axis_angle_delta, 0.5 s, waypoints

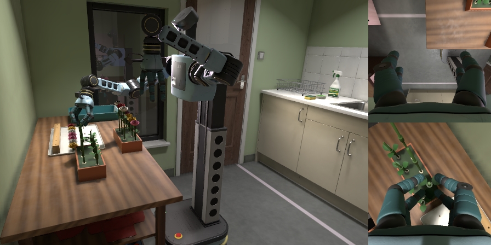R 631 7 206, 29 49 -82, 86 -51 0, 18, tips 19 -17 131, 19 17 131, -19 17 131, -19 -17 131. L 406 451 417, 0 0 -100, 0 -100 0, 112, tips 19 66 131, 19 -66 131, -19 -66 131, -19 66 131. Base. Camera 662 1279 578, -40 -87 -29, -91 41 3

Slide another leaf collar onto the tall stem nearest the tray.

right position: 0.0 0.1 0.0; gripper: 2.7; thumb: 0.0 -0.5 0.0; index: 0.0 0.5 0.0; middle: 0.0 0.1 -0.2; ring: 0.0 -0.1 -0.1
left position: 0.0 0.0 0.0
base: 0.0 0.0 0.0
